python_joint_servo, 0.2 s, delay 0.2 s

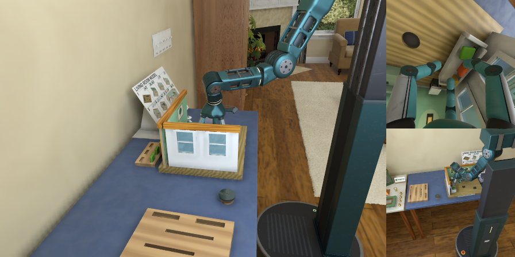R joints -26 22 67 -26 -100 -61, 472 162 110, 7 21 -98, 6 98 21, 47, tips 0 -31 152, 33 19 153, -24 14 153. Torso joints 838. Base. Camera 335 1107 631, 19 -87 -44, -98 -20 -5
arm.servo_j([-0.448, 0.388, 1.163, -0.450, -1.745, -1.066])
arm.gripper.move(0.047)
arm.move_thumb(0.000, -0.031, 0.152)
arm.move_index(0.033, 0.019, 0.153)
arm.move_middle(-0.024, 0.014, 0.153)
torso.move(0.838)
base.move(0.000, 0.000, 0.000)

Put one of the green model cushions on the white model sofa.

arm.servo_j([-0.380, 0.361, 1.208, -0.356, -1.698, -1.190])
arm.move_thumb(0.000, -0.032, 0.152)
arm.move_index(0.028, 0.016, 0.153)
arm.move_middle(-0.028, 0.016, 0.153)
